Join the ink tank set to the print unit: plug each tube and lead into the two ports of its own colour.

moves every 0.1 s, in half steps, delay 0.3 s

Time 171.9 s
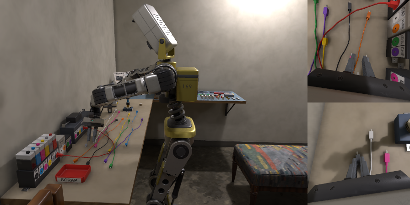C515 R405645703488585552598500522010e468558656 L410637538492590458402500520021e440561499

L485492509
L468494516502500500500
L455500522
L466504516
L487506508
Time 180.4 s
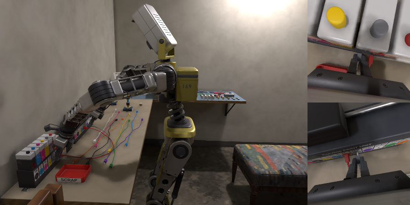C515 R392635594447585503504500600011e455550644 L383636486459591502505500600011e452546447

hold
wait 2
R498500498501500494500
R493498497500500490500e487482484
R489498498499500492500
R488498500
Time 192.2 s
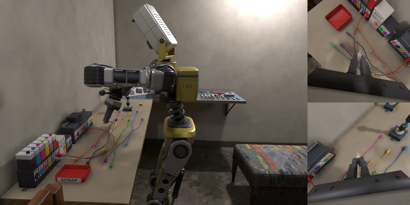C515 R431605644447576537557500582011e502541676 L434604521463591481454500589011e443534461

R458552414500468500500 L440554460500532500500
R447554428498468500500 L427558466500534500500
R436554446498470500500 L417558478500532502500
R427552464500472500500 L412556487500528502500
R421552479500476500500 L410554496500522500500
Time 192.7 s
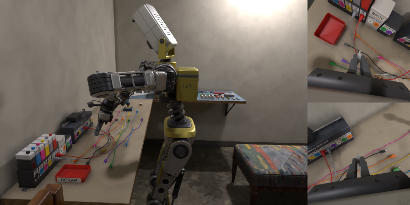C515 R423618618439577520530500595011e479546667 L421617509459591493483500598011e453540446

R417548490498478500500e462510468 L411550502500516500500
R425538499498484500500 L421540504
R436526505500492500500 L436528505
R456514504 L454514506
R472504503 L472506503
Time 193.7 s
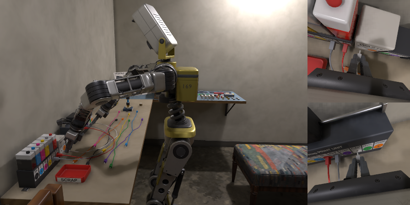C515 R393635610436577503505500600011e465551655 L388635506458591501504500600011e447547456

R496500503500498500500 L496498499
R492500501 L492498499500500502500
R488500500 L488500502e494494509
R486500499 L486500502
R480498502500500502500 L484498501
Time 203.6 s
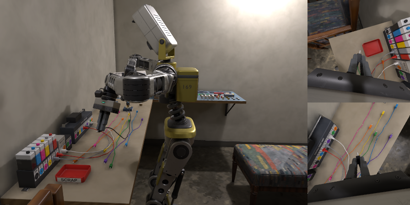C515 R446590598472591532574499567011e461531652 L440590466475591467420500560011e489537421

R441526421498462500500 L442528461500536500500
R438536428498464502500 L437536466500538502500
R434544437498464502500 L434544471500538502500
R431552445500464500500 L435552475500538500500
R429560456500466500500 L432560484500538500500e469496508
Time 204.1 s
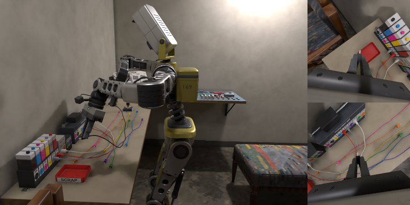C515 R431596574463591520546500589011e450534635 L425596454465591477445500583011e498540419

R429568466498468500500e491540481 L431566488500538500500e457496510
R429574476498470502500e496548487 L430572494500538500500e446498516
R428580484498474502500 L429578498500538500500
R429584490498480500500 L429582502500536500500
R431584498500486500500 L434584506500532502500
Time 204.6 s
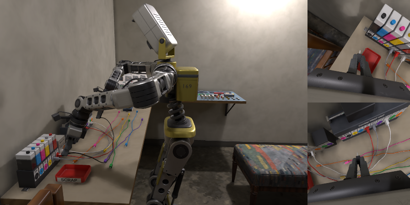C515 R412613562459591507516499599011e446543627 L406613449459591490478500598011e488540421

R438574503 L441574508500524502500
R446560507 L448560507500514500500
R461536507 L461534507500506500500
R475514507 L474512505
R489502504 L488502502
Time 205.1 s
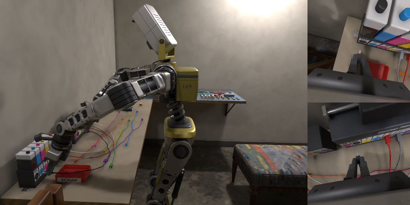C515 R395634560458591502504500600011e446555619 L389634449458591501503501600011e470546430

hold
L498500502
hold
hold
R498500500
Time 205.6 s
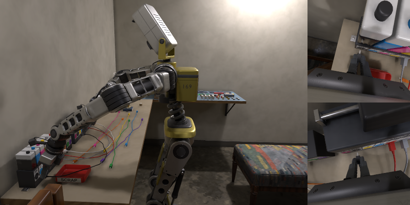C515 R391635561458591502505500600011e446556618 L385636450458591501504500600011e467547432

R496500501 L498500500502502500500
R494498501 L496500501502502498500
R492498499 L492500501
R488498500 L488500502
R486500500 L486500500
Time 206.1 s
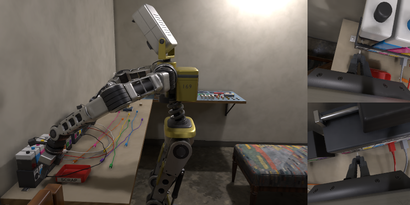C515 R391635561458591502505500600011e446556618 L385636450458591502505500600011e467547433

R484500501498500502500 L484500501
R476500502499500504500 L478500500501500504500
R468500504501498506500 L470500501
R464500502 L462498501499500508500
R458500501499500508500 L458500501500500510500
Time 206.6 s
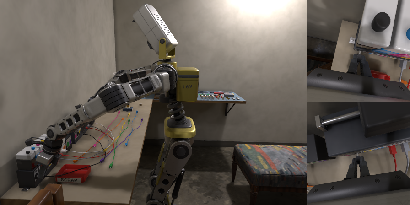C515 R388635561458591502505500600011e446557616 L383636450460591502505500600011e464548435

R454500502 L454500502
R456500502500500510500 L452498502
hold
L458498503
hold
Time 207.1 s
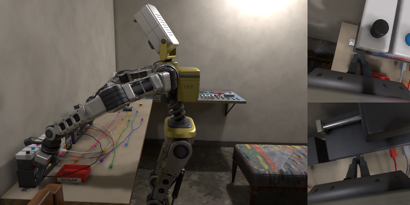C515 R387635561458591502504499600011e446557615 L381636450459591502505500600011e463549436

hold
R470500501499500508500 L470500501501500508500
R482500501499500506500 L484500501501500506500
R494500501498500502500 L494500501500500502500e500490498
R502500502500500500500 L502500502500500500500
R504500501 L504500501
hold
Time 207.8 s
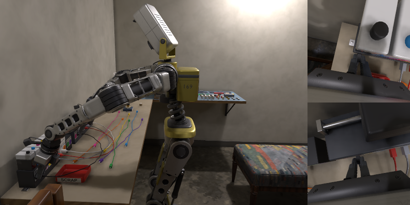C515 R387635561458591503504499600011e445556616 L381636450459591502505500600011e463548435

hold
R500500502500500500510 L500500502500502498510
R500500500 L500498502
R502492502 L502490502
R509482503 L506480501500498500500
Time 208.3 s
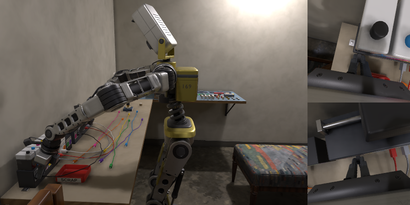C515 R387635561458591502504499600011e445556616 L381636450459591502505500600011e463547435

R517468513500508500500 L516468507500490500500
R525460528500516500500 L525460518500480500500
R527460550500522500500 L529462536500472500500
R529470572500528498500 L529470550500466500500
R529478586500532498500 L525476563500464500500
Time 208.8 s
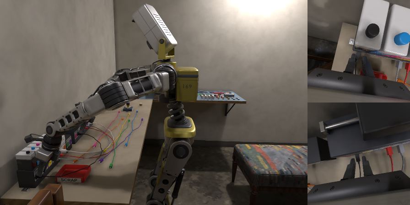C515 R390630564458591504508499600021e446552621 L384630452460591500500500600021e466543433

R529486592500532500500 L524482569500462502500
R528490599500532500500 L525488571500462500500
R526494603502532500500 L525494573502464500500
R524496603502532500500 L523498575502464500500
R524498603500532500500 L523500575500464500500e450498551
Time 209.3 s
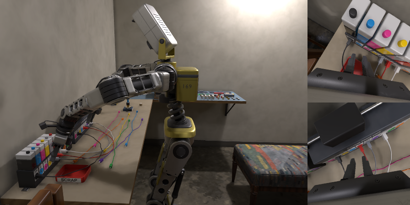C515 R398623585460591515535500594021e452547639 L391623468461591486468500595021e462541436

R524500603500532500500 L524500577500464500500e451502557
R525502605500532500500 L521500575500464500500e456510559
R525504605500530500500 L521504573500464500500e457512565
R522506604500530498500 L521504573500466500500
R522506604500532498500 L521504575500466500500
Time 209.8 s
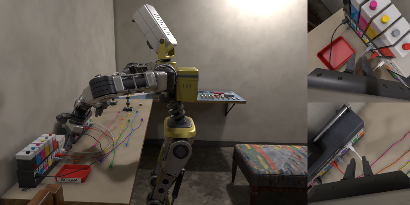C515 R405622614467591526562500578021e464546655 L398622489468591474438500578021e450542450

R522506604502532500500 L521508573500466500500
R522508604502532500500 L519508572500466500500
R522508604500532500500 L519508572500466500500
R522510604500532500500 L521510571500468500500
R522510602500530500500 L520512570500470500500
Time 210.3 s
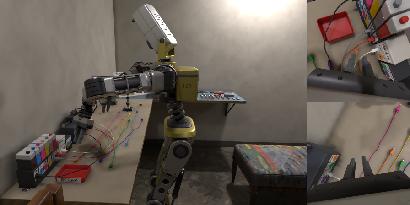C515 R411624644477591535583500556021e477545666 L404624509478591465416500554021e441546469

R522512602500530502500 L518512568500470502500
R522512602500530502500 L518514568500470502500
R522514602502532500500 L518514566500470500500
R520516602502532500500e502500502 L517518562500470500500
R519520596500530500500 L515520552500472500500
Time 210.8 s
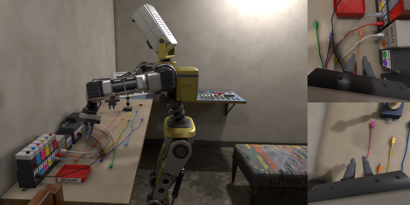C515 R417627672488591540596500529021e487546671 L409627529489591459403500525021e438553489

R518522590500528500500 L514524544500476500500
R515526574500520500500 L510526525500484500500
R510526555500510500500 L507528505
R506522533 L503524491
R503516518 L502516489502500502500
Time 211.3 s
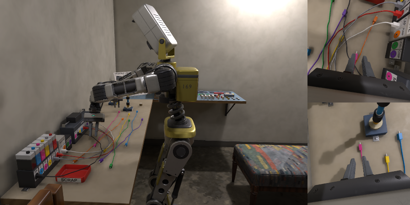C515 R423632699500591542600500500021e486549670 L413632544500590457400500499021e440560505

R502508510 L501508492
L501502496500500500500
R500500500
hold
L500500500500500500494
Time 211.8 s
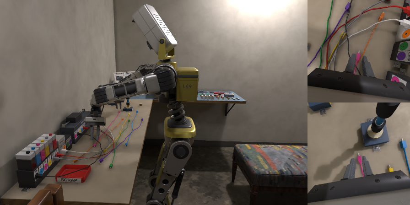C515 R424637706501591542600500498021e485551669 L414637542500591458400499498021e440561503

R500502500 L498502500
R500506500 L498506500
R500512498 L500510500
R500516498502500500500 L500514500
R500522498 L498522498
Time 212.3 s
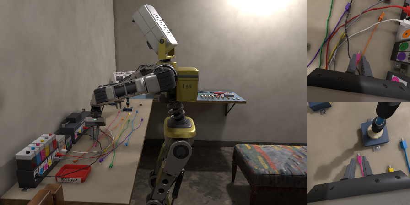C515 R424637706501591542600500498021e484551669 L414637542501591458400500498015e441562503

R500528500 L498526498
R500526500 L500524500
R500520498 L502520500
R500512500 L500512500500498500500
hold
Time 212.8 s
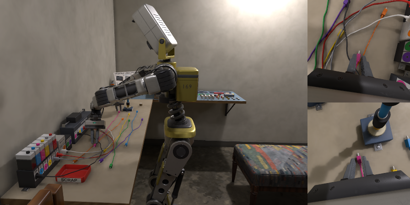C515 R424644706501590543600500498021e482554667 L414643542501591458400500498015e442565505

R500502500 L500502502
R500502500500500502479 L500502500500500500485
hold
L500500500
hold
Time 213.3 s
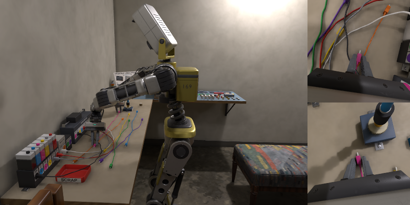C515 R424645706501590543600500498018e482555667 L414645542501591458400500497011e442566506

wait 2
R506492499 L502494500
R516480497 L504486501
R530464495 L508470501500502500500
R541450493 L513456502500504500500
R554436484 L518444497500510498500
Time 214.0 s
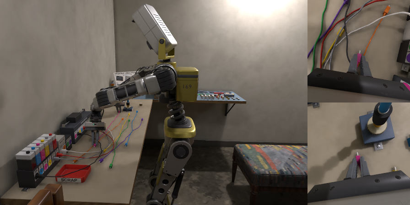C515 R426643706500590543600501498011e484553669 L414643542501591458400500497011e442565505

R561426475 L519436493500516498500
R561422465 L520434486500520500500
R557424453 L521436480498524500500
R550430438 L520438474498526500500
R544436427 L520442466500528498500
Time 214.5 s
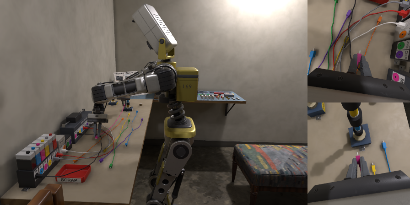C515 R440625700500590543600501498011e505544677 L419628541496591458400500509011e438556497

R536442416 L519448460500528498500
R529450410 L517452456500526498500
R520458405498500498500 L516458452500526498500
R513464400498496498500 L513464449498526498500
R508468395500490498500 L511468447498526500500
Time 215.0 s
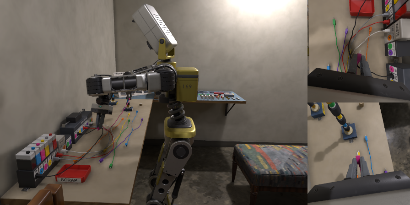C515 R452608679500590543600501498011e518542678 L424612531485591461406500535011e437545483

R504472394500486498500 L511470447500524500500
R497478393500480498500 L511474445500524498500
R493484394500476498500 L508478444500524498500
R489488394500474498500 L506482444498526498500
R487490393498472500500 L506484444498526498500
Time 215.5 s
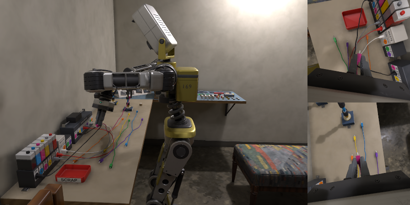C515 R453599648495590543599500512011e507541677 L427603515475591466419500559011e442538465

R483492391498470500500 L504486444500524498500
R479496392500468500500 L504490442500524498500
R477500392500468498500e391468434 L504494440498524498500e551488434
R475502393500468500500e395452423 L502496441498524498500
R471504395500468500500e408466419 L498498441499524496500
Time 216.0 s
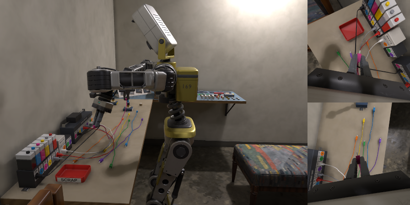C515 R449597621484590540593500536011e480543668 L427600502468590472434499575011e452535447

R467512396498466500500e425490418 L496504442499524496500
R463516397498464500500 L492508441498526498500
R460518397500464500500 L488510443498526498500
R454522402500464500500 L480516445498526498500
R451528407498462500500 L474522448498526498500
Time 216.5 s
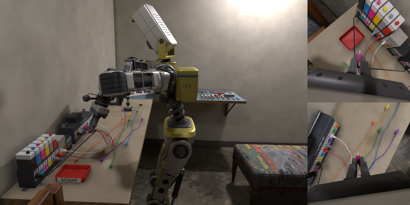C515 R440599592473590533577500564011e455536645 L425601487462590481453499588011e469535431

R446536412498462500500 L469530453498526498500
R439540419498462500500 L460536458500526500500
R435548428498462500500 L453544464500526500500
R430554437498462502500e491534459 L448548469500528500500
R426560450500462502500e494536468 L441554478500530500500
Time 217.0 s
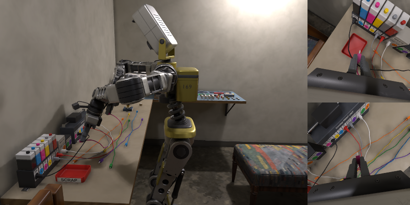C515 R426608566464591522550499587011e446541624 L417608473459591490476500597011e482539424

R423564465500464500500e497534474 L434562485500528500500e460506517
R419570478498464500500e501538482 L430568492500520500500e444510530
R419570488498468500500 L426566497500514502500e440514537
R431562498500478500500 L433560502
R442548504500486502500 L444546504500502500500
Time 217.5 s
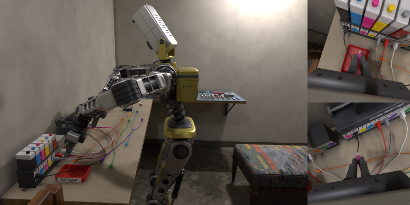C515 R405625553458591508517499599011e444550615 L400625468458591500501500600011e473541428

R459528507 L460526503
R473510507 L474508503
R486502502498500500500 L488500502
hold
R498500502500500500500 L500500500
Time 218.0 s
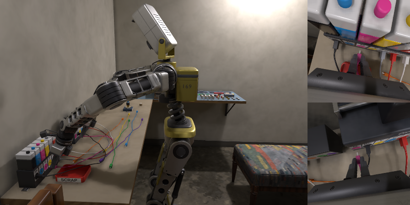C515 R391635553457590503505499600011e445556610 L387635468458591502505500600011e462546437

hold
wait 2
L498500500500502502500
R496500501 L496500499
R492500501 L492498499
R488502500 L486498502
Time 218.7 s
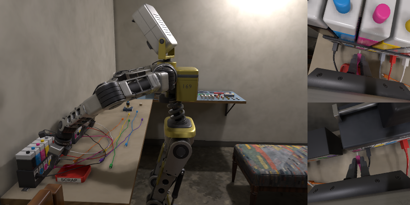C515 R390636553457590502505500600011e445557610 L386635468458591502505500600011e462546437

R486502500 L484500503
R484500501 L484500501
R476498502500500502500 L476500500501500504500
R468500502501500506500 L468498502499500506500
R462500503499500508500 L462498501499500508500
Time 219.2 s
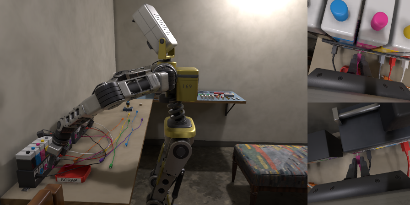C515 R389636553458591502505500600011e445557609 L384635468458591502505500600011e460546438

R458500503 L458500501502500510500
R454500502500500510500 L454500502
R450500503 L449498501
L449500501500500512500
R456500504498498511500
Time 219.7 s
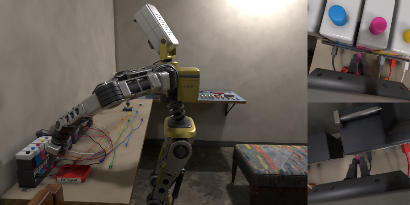C515 R387636553458591503505499600011e445558607 L383635468458591502505500600011e459547440

hold
hold
R470500501499500508500 L470500501501500508500
R482500501501500504500 L484500501501500506500
R494500501500500502500 L494500499501500504500
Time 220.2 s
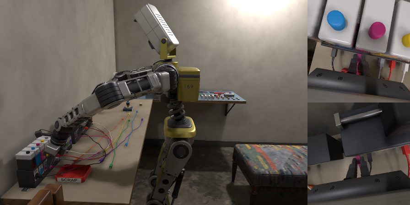C515 R387636553458591503505499600011e445558607 L382635468458591501505501600011e458547440

R504500501500500500500 L502500500500502502500
R504500501 L504500499
R504500501 L504500499498500500500
hold
hold
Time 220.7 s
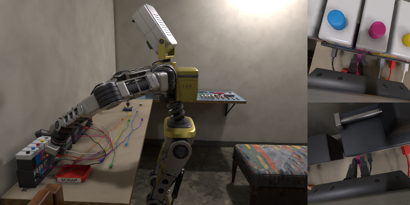C515 R387636553458591503505499600011e444557608 L382635468458591502505501600011e459547439

R502500502500502500510 L502500500500500500510
R502498500 L502498500
R504490499 L504490499
R509482503 L508482501500496498500
R518468511500510498500 L517468503500486498500
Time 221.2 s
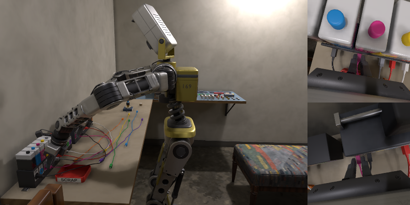C515 R387636553457590503505499600021e445557608 L382635468457590501505501600021e460547439

R528460521500520498500 L521458506500476500500
R533460537500528500500 L522460512500468500500
R538468552500534500500 L522468520500464500500
R538478566500536500500 L521476527500466502500
R540486574500536500500 L519484529500468500500e482490515
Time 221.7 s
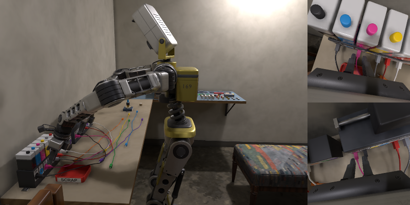C515 R392628557459591507516499599021e444551614 L386627469458591495492501600021e462543436

R538490577502536500500 L518490531500468500500
R538494579502538498500 L516494532500468500500
R539498580500538498500 L516500532502470500500
R537498581500536500500 L514500532500470500500
R537500581500536500500 L514500534500470500500
